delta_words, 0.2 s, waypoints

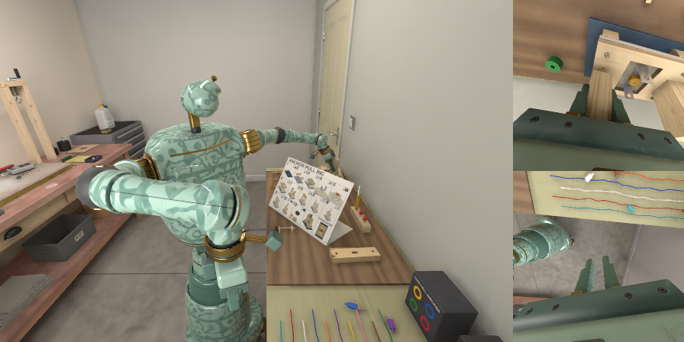R -65 412 319, 0 100 0, 28 0 -96, 17. L 456 630 1378, 43 90 -7, 16 0 99, 34. Base. Camera 765, -2 41 91, 100 5 0

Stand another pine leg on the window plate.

R right 0 L down 3 away 1 tipright 1 close 10 B500500500
